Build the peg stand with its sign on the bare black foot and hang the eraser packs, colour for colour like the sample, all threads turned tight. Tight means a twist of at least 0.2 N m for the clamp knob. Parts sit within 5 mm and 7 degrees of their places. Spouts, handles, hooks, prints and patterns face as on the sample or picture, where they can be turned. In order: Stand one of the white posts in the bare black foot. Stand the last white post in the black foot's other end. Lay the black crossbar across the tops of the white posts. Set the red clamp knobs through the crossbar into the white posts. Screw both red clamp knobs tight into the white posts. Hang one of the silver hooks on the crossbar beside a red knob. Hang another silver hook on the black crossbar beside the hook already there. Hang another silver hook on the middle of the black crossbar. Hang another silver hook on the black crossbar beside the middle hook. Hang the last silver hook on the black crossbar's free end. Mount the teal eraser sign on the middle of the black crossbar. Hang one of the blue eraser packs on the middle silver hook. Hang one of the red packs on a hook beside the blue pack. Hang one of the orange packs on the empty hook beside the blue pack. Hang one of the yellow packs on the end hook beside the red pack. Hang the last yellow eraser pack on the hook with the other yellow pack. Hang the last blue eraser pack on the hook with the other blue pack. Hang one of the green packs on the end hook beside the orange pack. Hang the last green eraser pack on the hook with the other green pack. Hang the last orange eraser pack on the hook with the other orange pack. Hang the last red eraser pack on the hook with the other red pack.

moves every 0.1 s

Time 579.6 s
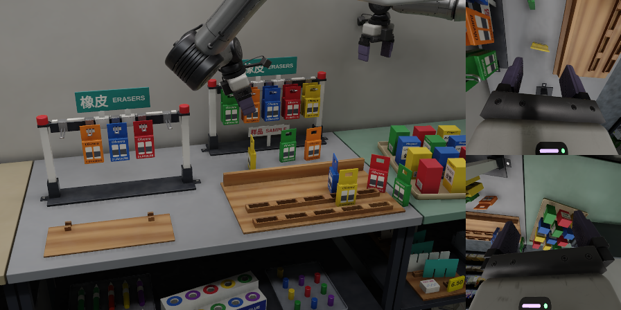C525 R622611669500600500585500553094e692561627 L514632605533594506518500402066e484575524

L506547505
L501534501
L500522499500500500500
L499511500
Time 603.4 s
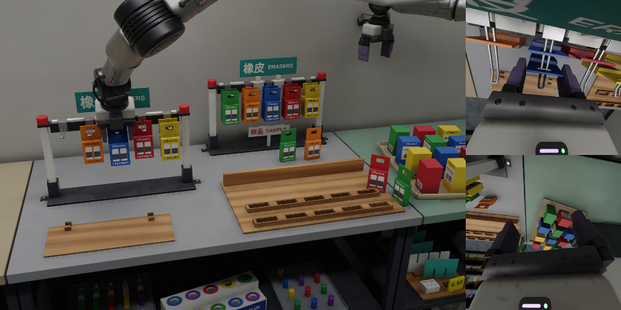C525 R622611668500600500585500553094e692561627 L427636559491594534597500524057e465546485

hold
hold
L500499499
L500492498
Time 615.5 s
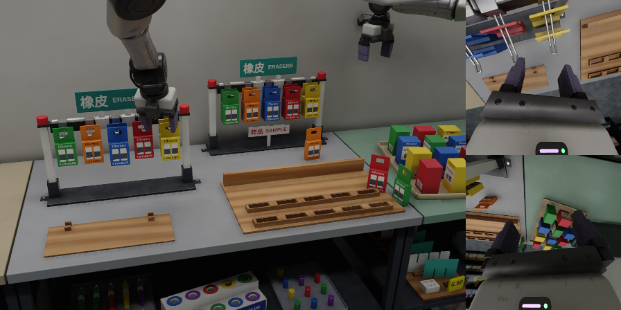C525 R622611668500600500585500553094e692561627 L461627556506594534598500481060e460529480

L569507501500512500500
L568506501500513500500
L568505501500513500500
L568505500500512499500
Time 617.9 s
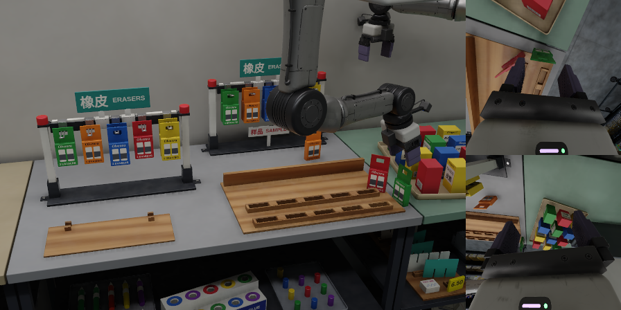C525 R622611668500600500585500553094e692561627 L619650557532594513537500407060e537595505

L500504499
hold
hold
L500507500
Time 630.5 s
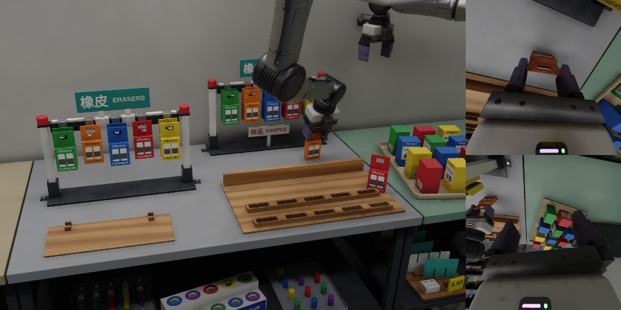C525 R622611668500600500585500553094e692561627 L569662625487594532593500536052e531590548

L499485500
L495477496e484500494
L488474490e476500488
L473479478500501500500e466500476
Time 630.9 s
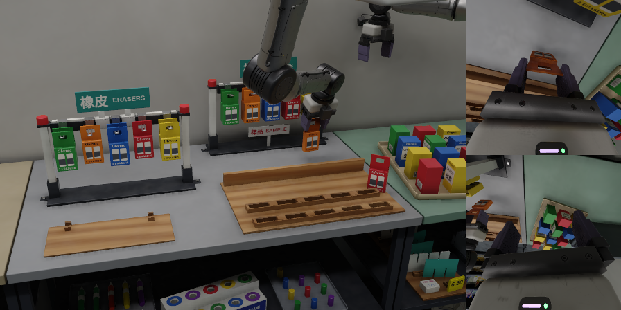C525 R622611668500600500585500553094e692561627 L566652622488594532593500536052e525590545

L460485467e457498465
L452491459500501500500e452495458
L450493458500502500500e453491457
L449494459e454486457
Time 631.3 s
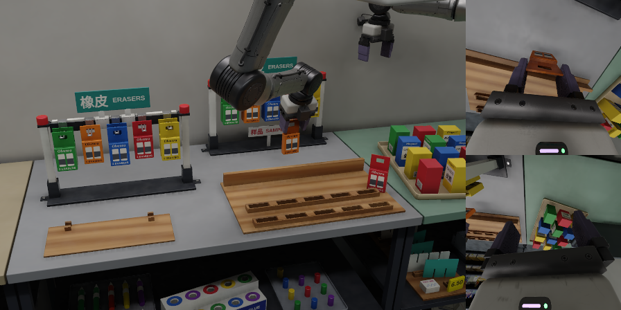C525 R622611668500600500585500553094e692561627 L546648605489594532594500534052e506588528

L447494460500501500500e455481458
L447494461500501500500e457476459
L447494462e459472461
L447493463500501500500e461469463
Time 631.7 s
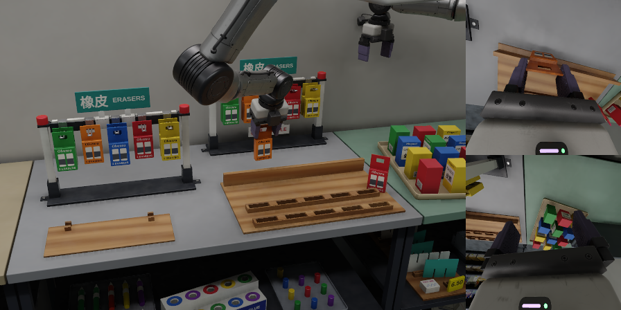C525 R622611668500600500585500553094e692561627 L523646589489594532594500533052e488579511

L446493464500502501500e463465464
L445494465e466462467
L444494466500501500500
L444493467500501500500
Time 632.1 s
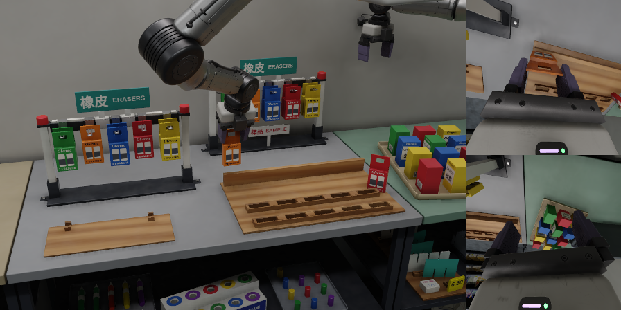C525 R622611668500600500585500553094e692561627 L500643574490594533595500531052e473563497

L443493468500502500500
L442493469
L442493470500501500500
L442493471500501500500
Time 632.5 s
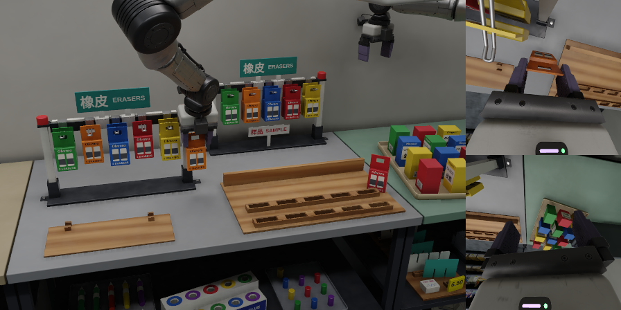C525 R622611668500600500585500553094e692561627 L476640561491594533596500529052e464545487

L441493473500501500500
L440492474500501501500
L440492476500502501500
L444493478
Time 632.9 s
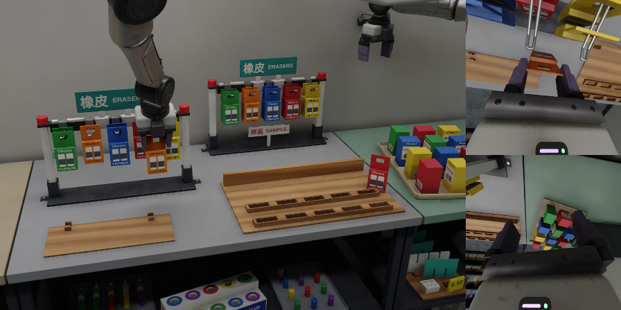C525 R622611668500600500585500553094e692561627 L450637550491594533596500526052e459531484

L447493481500501500500
L451494483
L453494486499501500500
L455495487
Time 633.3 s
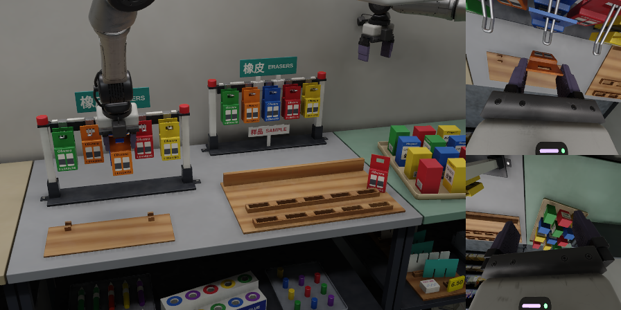C525 R622611668500600500585500553094e692561627 L429634543491594533597500525052e457525485

L455495492500501500500e502509501
L455495498
L467497505500501500500
L482498513
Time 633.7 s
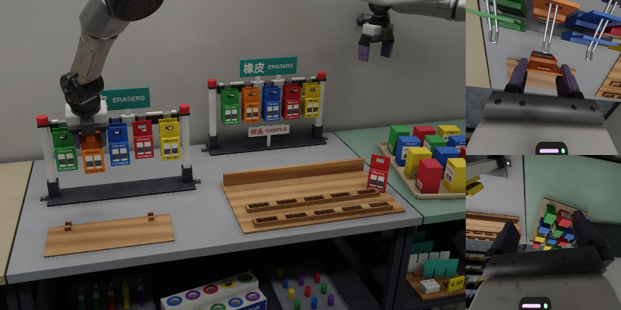C525 R622611668500600500585500553094e692561627 L413632543492594533597500524052e457530487

L494500511
hold
hold
hold
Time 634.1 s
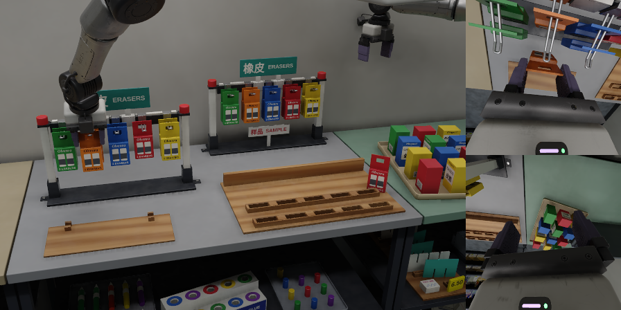C525 R622611668500600500585500553094e692561627 L413632545491594533597500524052e457532488

L500501505
L498502509
L498502513500501500500
L497502513
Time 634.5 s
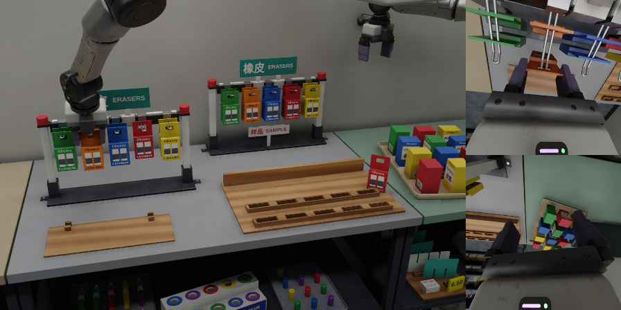C525 R622611668500600500585500553094e692561627 L412633549492594533597500524052e457534491

L496503513
L497504513
L497504511
L498504509
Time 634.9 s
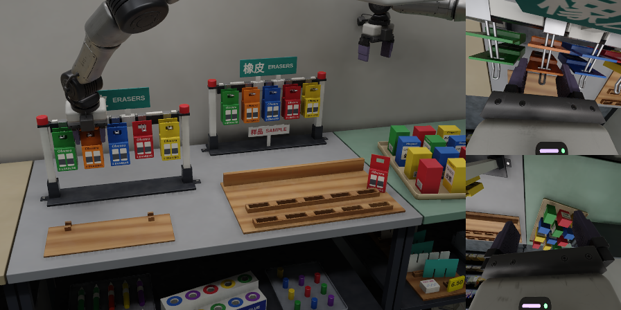C525 R622611668500600500585500553094e692561627 L411635554492594533597500523052e458537495

hold
hold
L500500500
hold
L500500500500500500510
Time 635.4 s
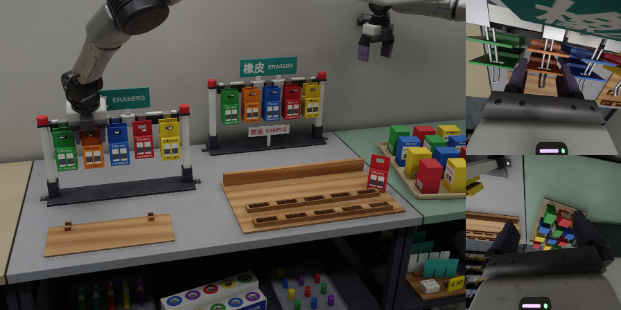C525 R622611668500600500585500553094e692561627 L410635555492594533597500523052e458538496

L500500500500500500505
hold
hold
L500499500
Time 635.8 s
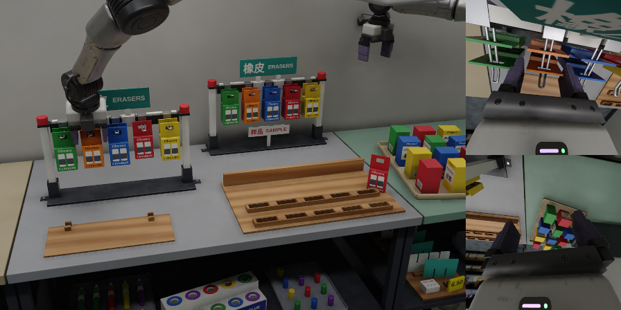C525 R622611668500600500585500553094e692561627 L410635555492594533597500523062e458538496

L500492498
L501484497
L503477496
L510474496500501500509
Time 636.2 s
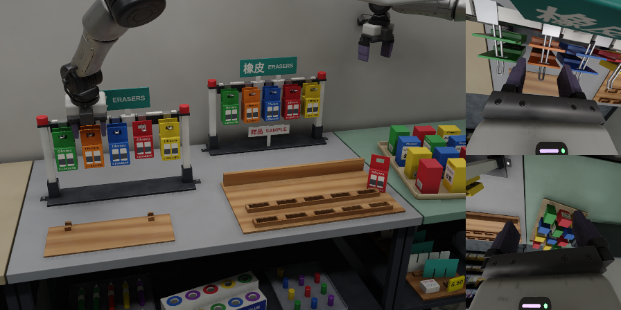C525 R622611668500600500585500553094e692561627 L411629554492594533597500523057e457533492

L528480498500503500500
L547490501500505500500
L561500505500506500500
L566505506500507499500
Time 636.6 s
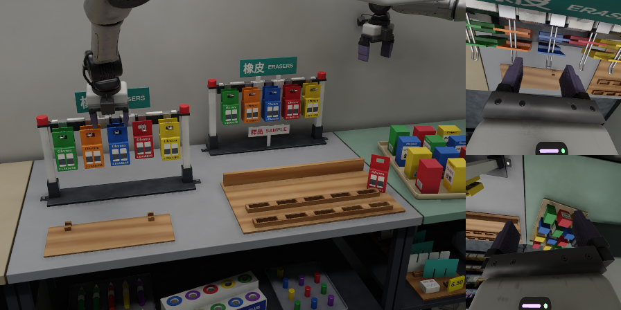C525 R622611668500600500585500553094e692561627 L428624554493594533598501517066e456524485

L567507506500507499500
L567508506500507500500
L567507506500507500500
L567507507501507499500
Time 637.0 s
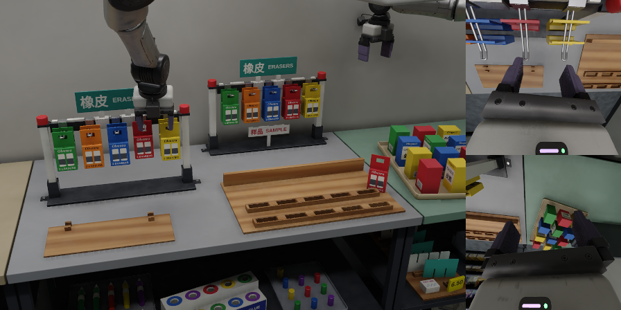C525 R622611668500600500585500553094e692561627 L457627557497594534600501507066e457525484

L566507506500507499500
L566508506500507500500e506523505
L567508506500507500500
L567507506500507500500
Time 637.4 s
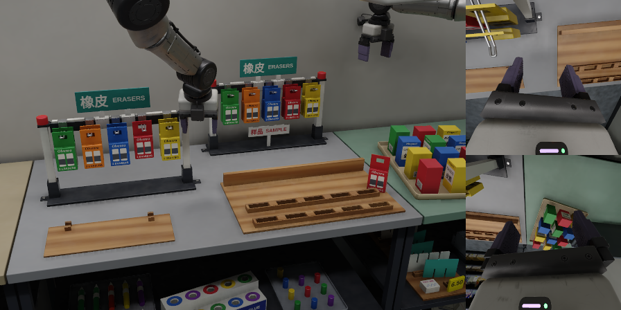C525 R622611669500600500585500553094e692561627 L485630559501594534600501497066e460535485

L567508505500506500500
L566508506500506500500
L567507506500507499500
L567507506500507499500
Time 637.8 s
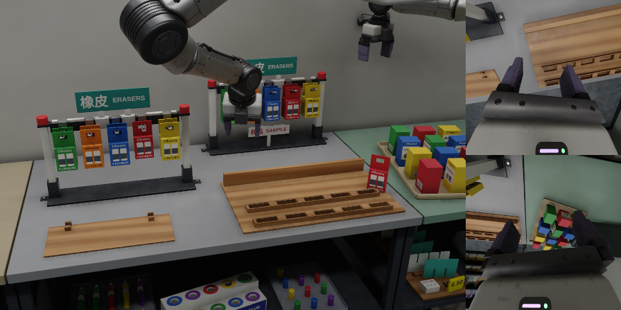C525 R622611668500600500585500553094e692561627 L514633562504594534599500487066e468552488

L566507505500507500500e527543515
L567507506500507500500e531543517
L566507506500507500500e535542518
L567508506500507500500
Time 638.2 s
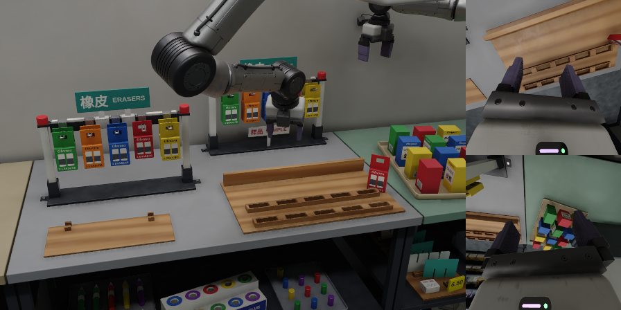C525 R622611668500600500585500553094e692561627 L542636564507594533597500477066e481571495

L567507506500507500500
L567507505500507499500
L566507505500507499500
L566507505500507500500e548526522
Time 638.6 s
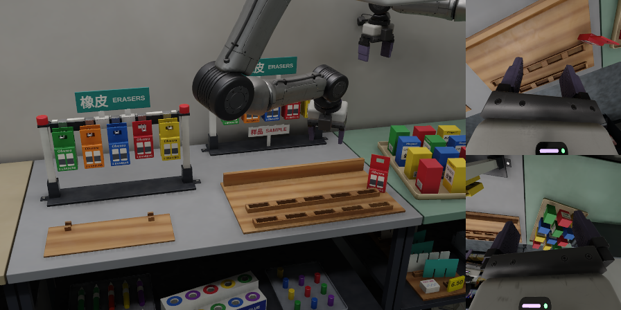C525 R622611668500600500585500553094e692561628 L571639567511594533595500467066e501586502

L567507506500507500500
L565508506500507500500
L559512504500506500500
L548515504500505500500
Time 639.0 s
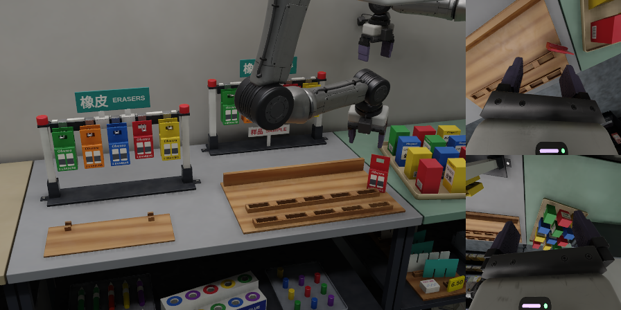C525 R622611668500600500585500553094e692561627 L598643569514594531591500458066e522594511

L530516503e524505512
L514515501500502499500
L503510500
hold
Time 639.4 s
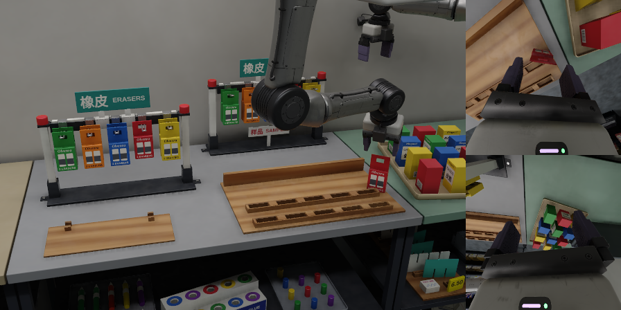C525 R622611668500600500585500553094e692561627 L606649570515594531589500455066e529595514

hold
hold
L500507500
L500514500499499500500
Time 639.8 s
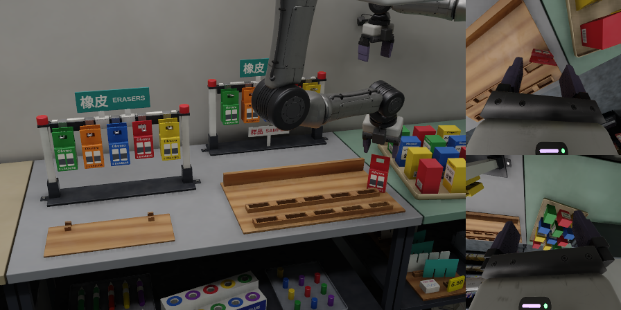C525 R622611668500600500585500553094e692561627 L606651570516594531589500455066e529595514

L500518500
L500520500
L500519500
L500515500500500500483
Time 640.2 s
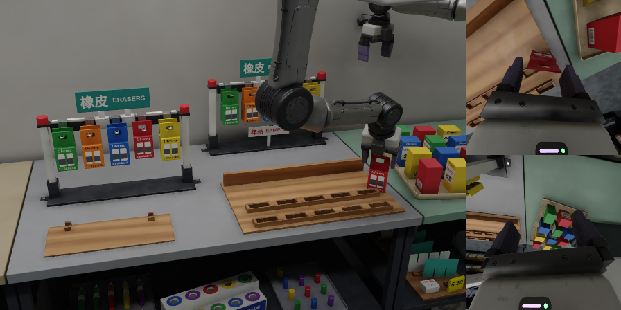C525 R622611668500600500585500553094e692561627 L607659570515594530590499456066e531596515

L500509500
hold
hold
hold
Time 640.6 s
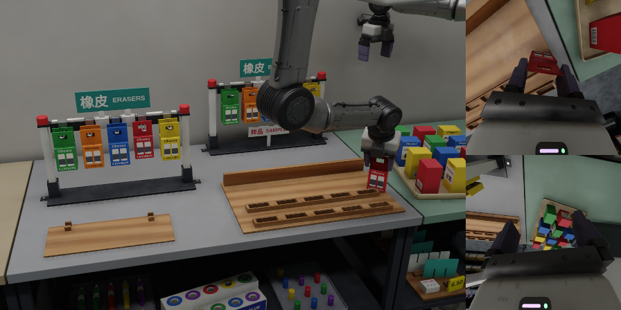C525 R622611668500600500585500553094e692561627 L607661570515594530590499456052e532596515

hold
L500498500
L500491500500500500495
L499484500
L492477499500499500500
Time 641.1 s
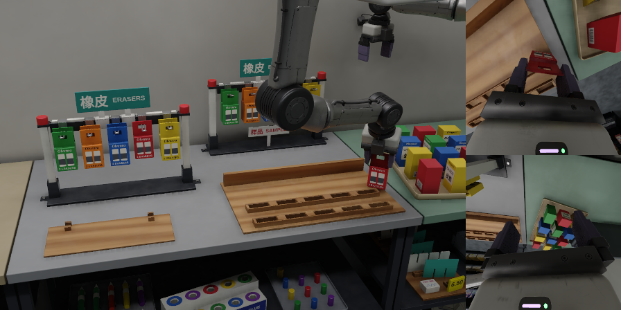C525 R622611668500600500585500553094e692561627 L606657570515594530590499456052e531596514

L481475497500497500500e479497493
L461478494500495500500e465493487
L444485492501493501500e454488481
L435490491501492501500
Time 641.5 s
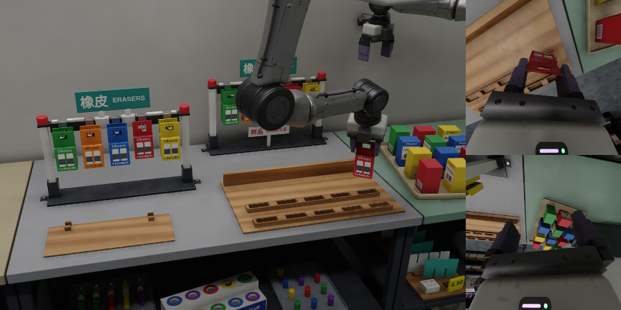C525 R622611668500600500585500553094e692561627 L592648568513594532593500462052e518593509

L432492491500492500500
L432493491500492500500
L432493490500491500500
L433493490500491500500e453468479
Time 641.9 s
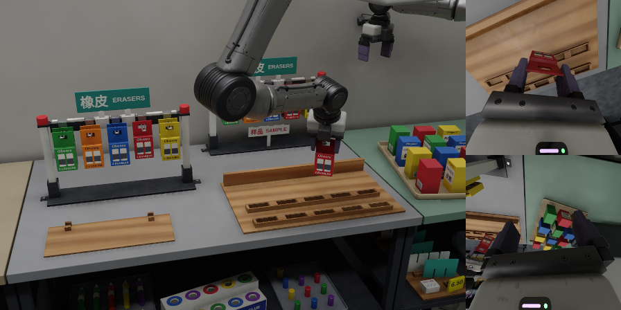C525 R622611668500600500585500553094e692561627 L563645564509594533597500474052e497583498

L432493490500491500500e454465482
L432493491500491500500e458462482
L432492491500492500500e462460482
L433493491500492501500e466458484
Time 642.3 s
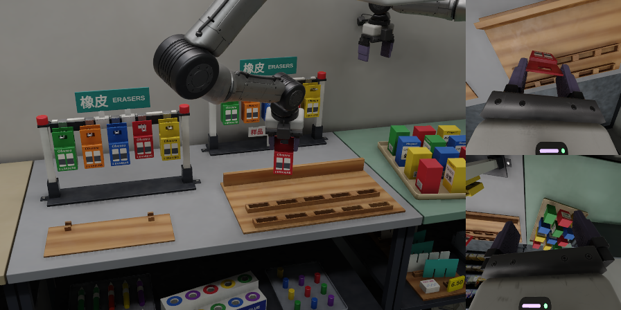C525 R622611668500600500585500553094e692561627 L534642559505594534599499486052e479567490

L432493490500491501500e469457486
L433493490500491500500
L433493490500492500500
L432492490500492500500
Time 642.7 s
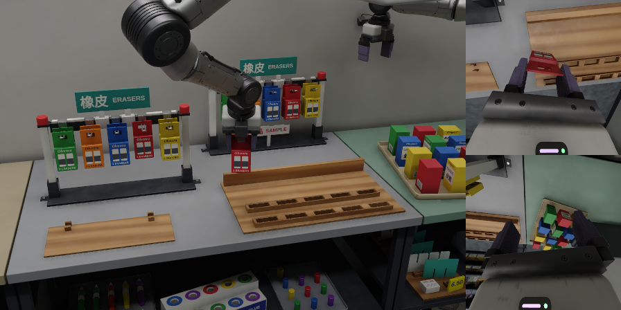C525 R622611668500600500585500553094e692561627 L506639555501594534600500499052e467548485

L432492490500491501500
L432493490500491501500
L432493491500492500500
L432492491500492500500
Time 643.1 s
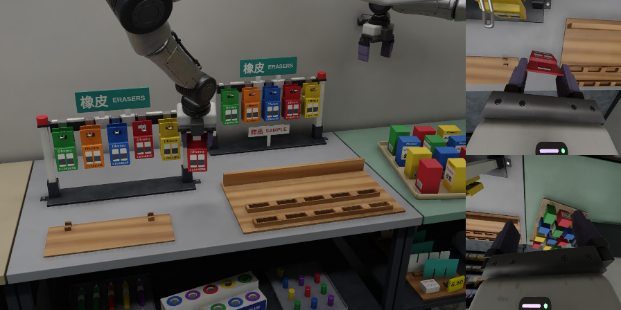C525 R622611668500600500585500553094e692561627 L477636551496594534599500511052e460533482

L434492492500491500500
L440494497500492500500
L448495504500494501500
L466496510500496501500
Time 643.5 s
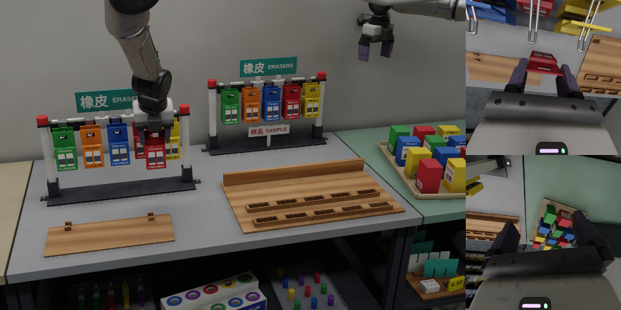C525 R622611668500600500585500553094e692561627 L451633550492594533597500522052e458526483

L483498513
L495500510
hold
hold
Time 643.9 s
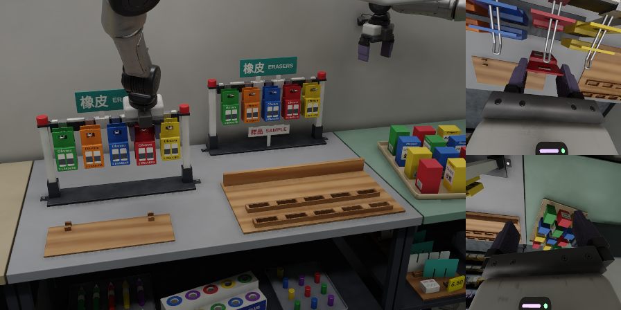C525 R622611668500600500585500553094e692561627 L446632554491594533597500524052e457527485

hold
L500501504
L499502509499500499500
L498503512
